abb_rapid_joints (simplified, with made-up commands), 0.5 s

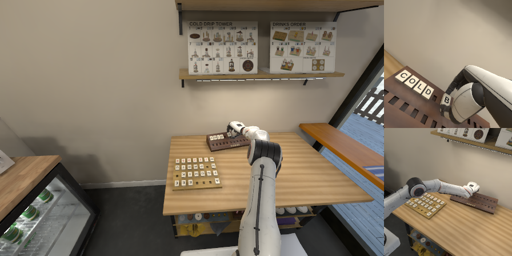R joints 25 60 59 76 35 -111, 924 -242 112, 43 7 -90, 89 14 44, 18, tips 21 39 176, 22 94 178, 9 64 89, -14 61 79, -31 59 72. Torso joints 520. Base. Camera 31 149 805, 82 -6 -57, -7 -100 0
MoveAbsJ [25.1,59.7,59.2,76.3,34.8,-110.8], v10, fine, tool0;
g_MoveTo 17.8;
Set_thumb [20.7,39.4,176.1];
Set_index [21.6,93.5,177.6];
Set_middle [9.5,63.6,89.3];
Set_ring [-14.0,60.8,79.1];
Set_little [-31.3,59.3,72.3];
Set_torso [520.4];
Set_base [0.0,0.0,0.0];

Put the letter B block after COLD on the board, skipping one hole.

MoveAbsJ [24.9,62.5,56.6,76.6,34.9,-110.7], v40, fine, tool0;
g_MoveTo 2.7;
Set_thumb [22.3,50.6,173.9];
Set_index [23.2,81.7,174.7];
Set_middle [9.4,62.8,89.7];
Set_ring [-14.3,60.8,78.9];
Set_little [-30.7,59.2,72.4];
Set_base [0.1,0.0,0.0];
